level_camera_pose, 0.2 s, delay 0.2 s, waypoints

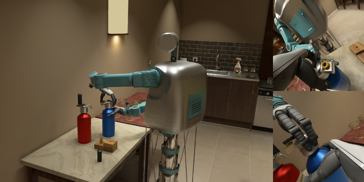R -204 632 1725, -89 24 -39, -40 0 92, 94, tips 18 -7 123, 22 102 125, 5 102 126. L -196 558 1729, 0 100 0, -99 0 13, 71, tips 15 -4 124, 24 -90 125, 7 -89 125. Base. Camera 1668, 1 25 97, 100 -3 0
R449658681411524461460500592094t500500500i500500500m500500500 L451639682500600500401500513071t500500500i500500500m500500500 B500500500

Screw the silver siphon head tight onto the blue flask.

R449658681411524461459499591079t500500499i499492502 L451639682499600500401499515071t501500500 B500499500
